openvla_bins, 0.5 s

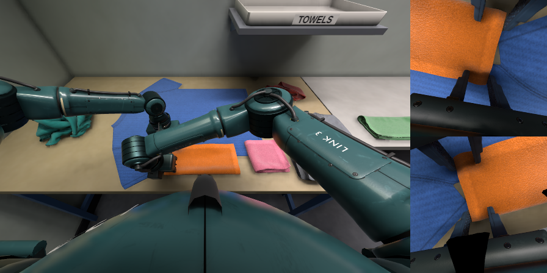R -135 119 528, 11 40 91, 99 -4 -10, 34. L -136 43 596, 11 69 72, -99 8 8, 36. Base. Head 0 50. Camera 1306, 0 -64 -77

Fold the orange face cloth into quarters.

129 131 134 128 128 128 80 129 132 132 128 128 128 83 128 128 128 128 128
